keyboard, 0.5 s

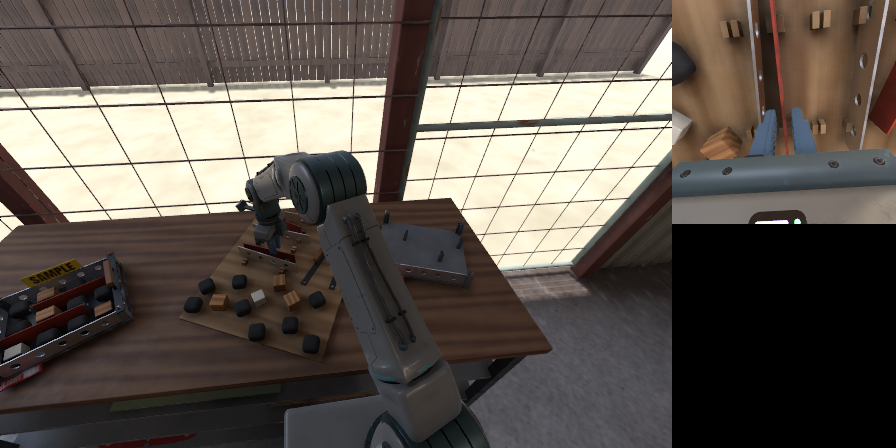R -192 641 588, 0 100 0, 28 0 96, 16. Base. Camera 1565, 0 68 74, 100 0 0

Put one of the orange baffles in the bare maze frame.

> f15
